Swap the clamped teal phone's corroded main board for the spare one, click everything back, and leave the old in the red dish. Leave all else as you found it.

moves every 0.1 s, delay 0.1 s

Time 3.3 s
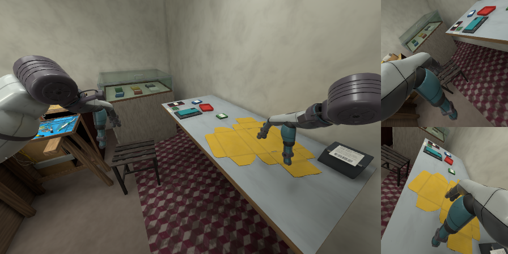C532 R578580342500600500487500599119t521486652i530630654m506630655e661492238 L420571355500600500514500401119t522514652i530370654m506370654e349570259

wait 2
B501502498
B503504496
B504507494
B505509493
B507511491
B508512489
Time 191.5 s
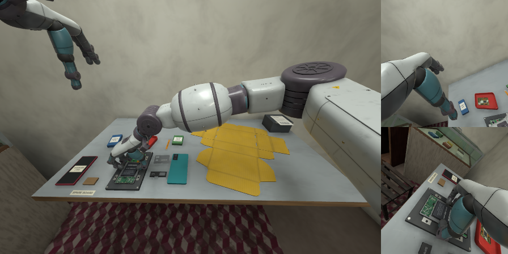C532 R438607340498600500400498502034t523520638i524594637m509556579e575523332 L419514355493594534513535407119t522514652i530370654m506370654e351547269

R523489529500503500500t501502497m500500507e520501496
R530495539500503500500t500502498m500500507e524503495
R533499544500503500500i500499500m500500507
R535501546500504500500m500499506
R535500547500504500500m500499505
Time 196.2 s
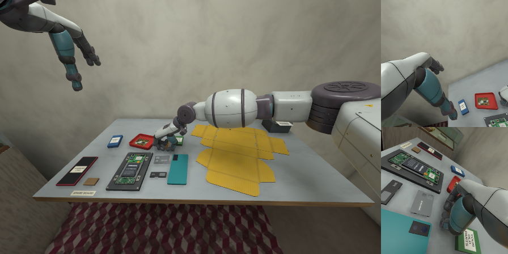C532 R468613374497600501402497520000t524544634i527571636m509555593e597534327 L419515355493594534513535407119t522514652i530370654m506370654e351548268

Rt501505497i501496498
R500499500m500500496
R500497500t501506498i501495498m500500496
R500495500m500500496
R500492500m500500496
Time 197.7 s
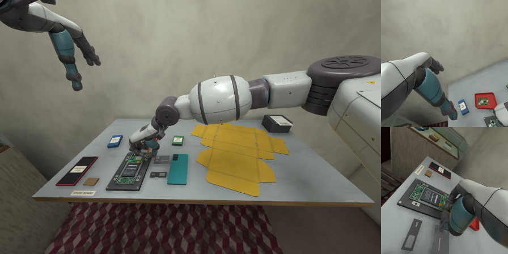C532 R450602349498600501401498517000t524544633i527571635m509555579e586519328 L419515355493594534513535407119t522514652i530370654m506370654e351548268

R471503460500498500500e472491504
R477505468e476495503
R485509480499499501500e485501503
R492512488
R497507496
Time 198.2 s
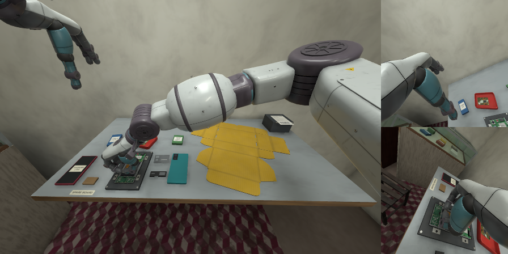C532 R437603330498600501401498514000t524544633i527571635m509555579e573514330 L420515355493594534513535407119t522514652i530370654m506370654e352547269

hold
hold
hold
R500503501
R501506501
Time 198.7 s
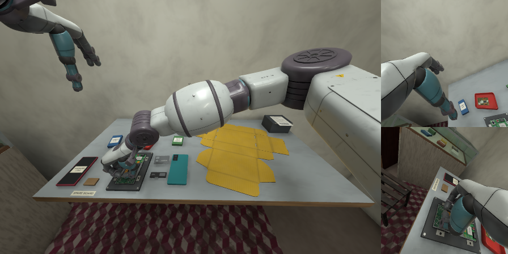C532 R436606329497600500401497514000t524544633i527571635m509555579e572517331 L419515355493594534513535407119t522514652i530370654m506370654e351548268

R501507500
R500505500
hold
hold
hold
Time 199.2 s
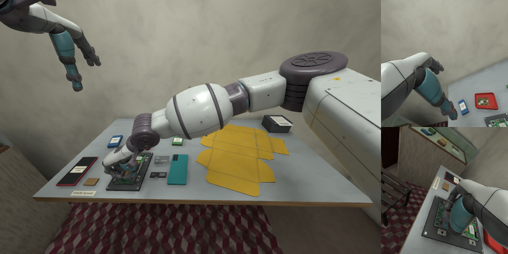C532 R436609329497600500401497514000t524544633i527571635m509555579e572519331 L419515355493594534513535407119t522514652i530370654m506370654e351548268

Rt500503499i500497499
Rt499500500i500499500
Rt500499500i500501500
hold
Rt500498500i500502500
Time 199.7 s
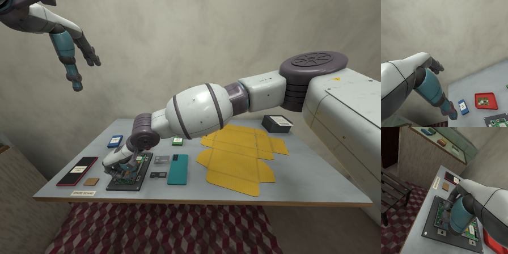C532 R436609329497600500401497514000t524544634i527571635m509555579e572519331 L419515355493594534513535407119t522514652i530370654m506370654e351548268

Rt500496500i499505500m500499506
Rt500496500i499505500m500498509
Rm500499511
Rm500501508
Rm500501505
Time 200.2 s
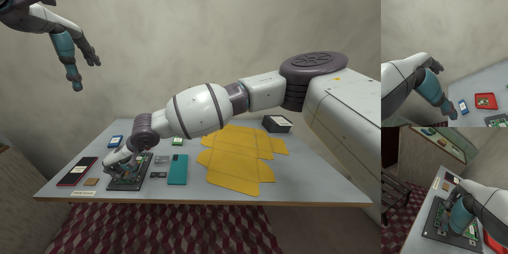C532 R436609329497600500401497514005t524540634i526577635m509553587e572519331 L419515355493594534513535407119t522514652i530370654m506370654e351548268

R501498501500501500500
R501493502500503500500
R502491502500507500500m500500501
R502493502500513500500
R502496502501517500500e498491498
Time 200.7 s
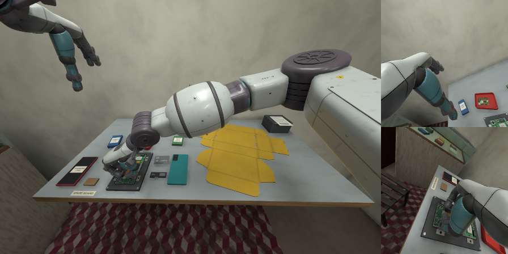C532 R436607330497600500402497519006t524539634i526577635m509554592e573517331 L419515355493594534513535407119t522514652i530370654m506370654e351548268

R502496503501518500500
R502496503500518499500
R502495504500519500500
R502498503500519500500
R502498504501518500500
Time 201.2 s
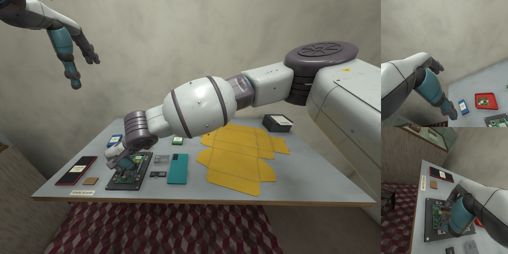C532 R437603331498600501413498549006t524539634i526577635m509554593e572514330 L419514355493594534513535407119t522514652i530370654m506370654e351547269

R503498504501518500500e492499501
R503498504501519500500e490497501 Le500500499
R503498504500519500500e489498501
R503501503500518499500e487500501 Le501503502
R502498505501518500500
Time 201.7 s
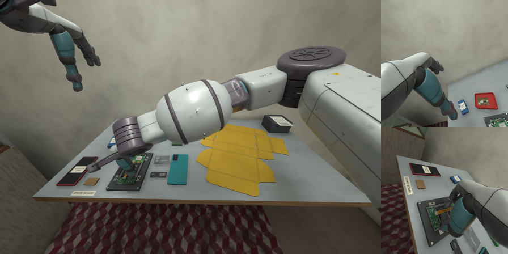C531 R439604334498600502434497575006t524539634i526577635m509554593e568517332 L419516355493594534513535407119t522514652i530370654m506370654e351549269

R503501503500518499500
R503498504500518499500e484495500
R503500504500518499500e484494500
R503500504501518500500
R503500504501518500500
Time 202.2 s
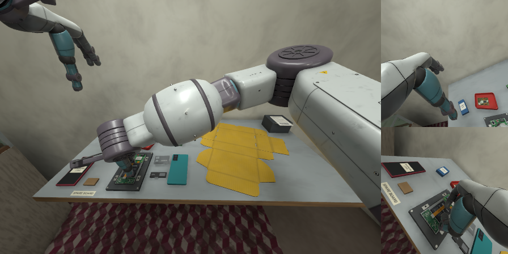C532 R440602336499600503462497592006t524539634i526577635m509554593e561515332 L419515355493594534513535407119t522514652i530370654m506370654e351548269

R503499504500519499500
R503500504500519499500e482499500
R503500505500517499500e483497499
R505498508500514499500
R505498508500509500500
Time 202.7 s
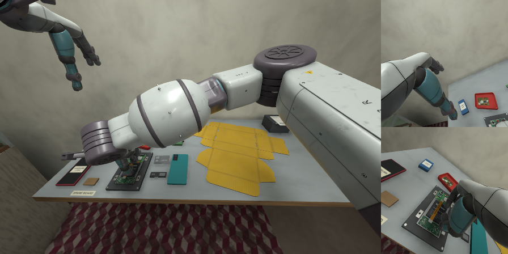C532 R442602338500600503494497600006t524539634i526577635m509554593e553515332 L419515355492594534513535407119t522514652i530370654m506370654e352548269

R503499504500504500500
R501500501
hold
hold
R494504500501501500500t500497500i500504500
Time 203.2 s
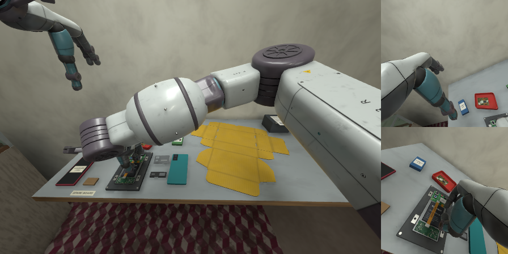C532 R444601340500600503502497600006t524539634i526577635m509554593e552515332 L419515355493594534513535407119t522514652i530370654m506370654e351548269

R489508500t500496500
R487510500500502499500t500496500
R489510500
R492509500500501500500
R497509500
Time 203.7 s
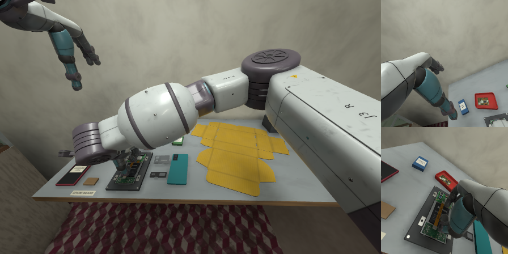C532 R439605340501600503505497600012t524535633i526581635m509554593e546518332 L419515355493594534513535407119t522514652i530370654m506370654e352548269

R499507500e496503500
R500506500e499500500
R500504500500499500500
R500504500500497500500i499501500
R500506500
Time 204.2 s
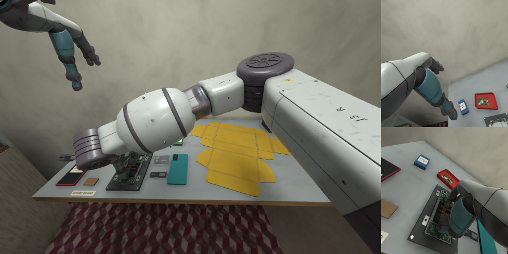C532 R438608340500600503504497600012t524535633i526581635m509554593e545519332 L419515355493594534513535407119t522514652i530370654m506370654e351548269

R500508500i499501501
R500511500
R500513501
R500513501
R500512501t501499502
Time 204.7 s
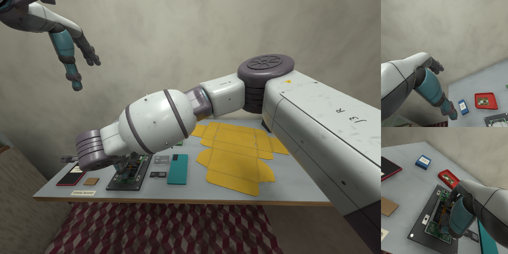C531 R438609341500600504502496600012t524535632i526582634m509554593e545520333 L419515355492594534513535407119t522514652i530370654m506370654e351548269

R500509501t501501501i500499501m500500499
R500505501t501504500i501496500m500500497
R500500501t501508498i501493498m500499496
R500494500m500500496e501493499
R503488499t500504499i500497499m500500496e502488498
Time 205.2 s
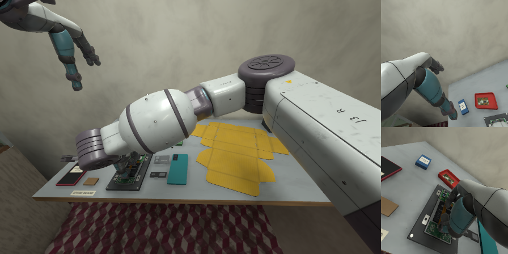C532 R438609340500600503502497600008t524538632i527578634m509554590e546520332 L419515355493594534513535407119t522514652i530370654m506370654e351548269

R507484498t500493503i499506503m500500503
R515485497m500500505
R522486496
R524489496m500501502
R521492496e519491498
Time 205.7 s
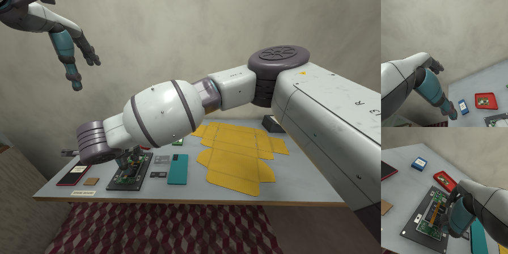C532 R444602339500600504502496600012t525535633i526581635m509554592e552515332 L419515355493594534513535407119t522514652i530370654m506370654e351548269

R512496497e512495499
R504499499e503497499
hold
hold
hold
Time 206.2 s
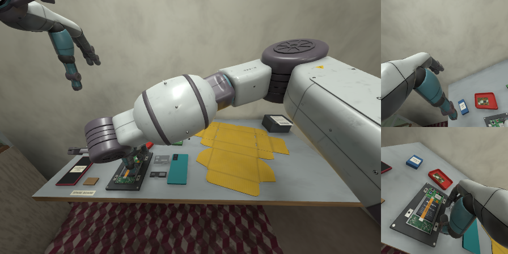C532 R449599338500600503502497600013t525535634i526582635m509554593e557512331 L419515355493594534513535407119t522514652i530370654m506370654e352548269

hold
R506501499
R513502499
R521503499500502500500
R528504499500503500500
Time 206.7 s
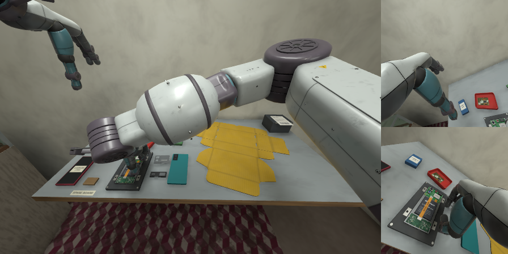C532 R452600338501600503502496600013t525535634i526582635m509554593e560513331 L419514355493594534513535407119t522514652i530370654m506370654e352548269

R538505497499503500500e533500497
R545506496499504500500e538499495
R542505497e536499494
R533505498499503500500e529502495
R519503499
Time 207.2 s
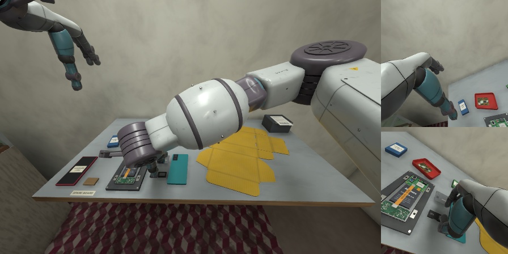C532 R471602336500600503508497600013t525535634i526582635m509554593e576513329 L419515355493594534513535407119t522514652i530370654m506370654e351548269

hold
hold
hold
R494506500
R490513500500499500500
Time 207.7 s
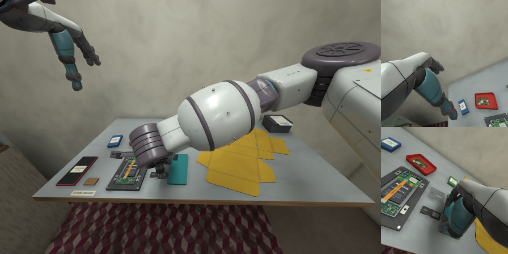C532 R476603336500600502510498600013t525535634i526582635m509554593e581514328 L419515355493594534513535407119t522514652i530370654m506370654e352548269

R487518500
R487518501501499500500
R491516500e488508504
R495512500e491504502
R499508500
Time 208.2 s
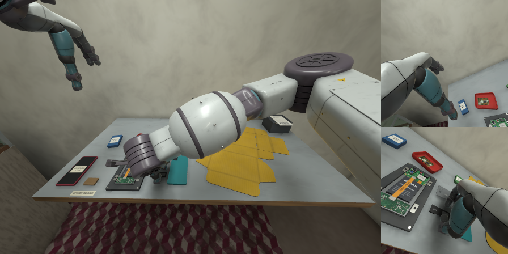C532 R470611336501600503508497600013t525535634i526582635m509554593e574519331 L419515355492594534513535407119t522514652i530370654m506370654e352548269

R500506500
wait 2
Rt499500500
hold
Rt499502500i500498500
R500500500t500505500i501495500
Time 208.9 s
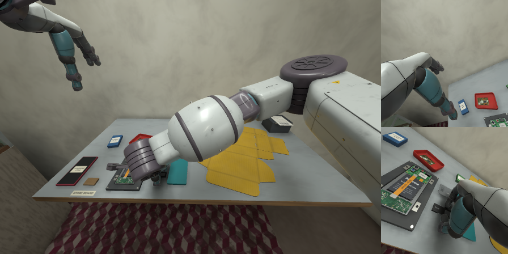C532 R469613336500600503508497600013t524535633i526582635m509554593e573520331 L419515355493594534513535407119t522514652i530370654m506370654e351548269

R500498500
R500497500i500495500
Rt500497500i499500500
Rt500499499i500498499m500500499
Rt500502498i501496498m500500496
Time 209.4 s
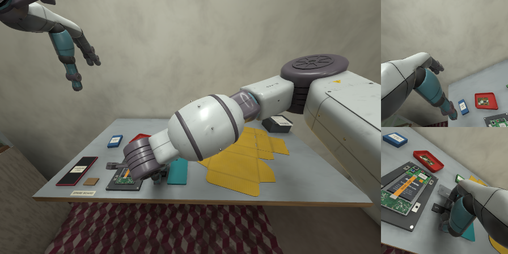C532 R469613336500600503508497600007t524538633i526577636m509554593e573520331 L419515355493594534513535407119t522514652i530370654m506370654e351548269

Rt501504498i501495498
Rt501504499m500500496
R500499500t501505499i501495499m500500496
R500498500t500505499m500500496
R500497500m500500496
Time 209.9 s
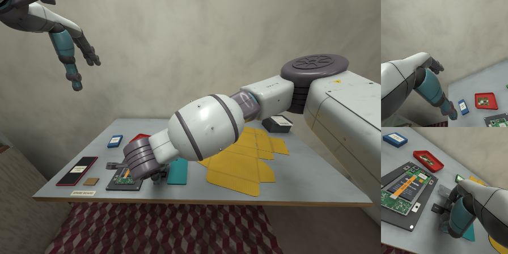C532 R470613336500600503508497600008t524537633i527576635m509555588e573520331 L419515355493594534513535407119t522514652i530370654m506370654e351548269

R500497500i500495498m500500496
R500495500
R500492500m500500496
R498485499
R494480498e497487498
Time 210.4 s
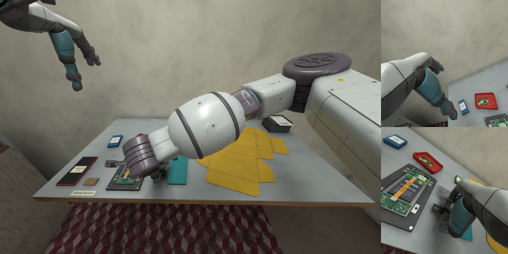C532 R469610336500600503508497600008t524537634i526576636m509555582e574519331 L419515355493594534513535407119t522514652i530370654m506370654e351548269

R481480494500501500500m500501498e480486499
R467483490500502500500e462489501
R455493486499502499500e448498503
R450494487500502500500e446499502
R456502486500502500500e450505501
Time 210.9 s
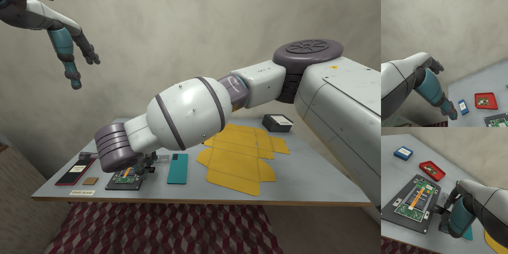C532 R457601332500600503510497599008t524537634i526576636m509556579e561513331 L419514355492594534513535407119t522514652i530370654m506370654e352547269

R464503488e458506499
R476507493500501500500e471506499
R486510496
R494506499
hold
